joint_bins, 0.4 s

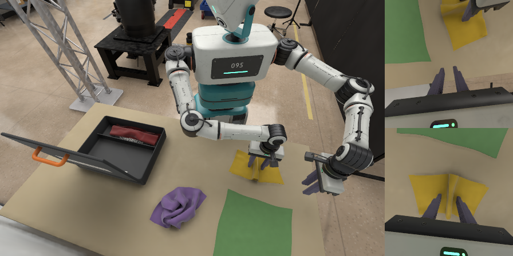R joints 73 -4 -87 75 -107 90 99, 421 90 18, -1 0 -100, -34 -94 0, 48. L joints 84 35 -86 74 85 -89 -73, 562 232 82, 0 0 -100, -93 37 -1, 28. Torso joints 395. Base. Camera 746 -230 780, -61 4 -79, 10 99 -2

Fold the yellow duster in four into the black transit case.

128 128 128 126 128 128 126 56 128 128 128 128 128 128 128 56 128 128 128 128
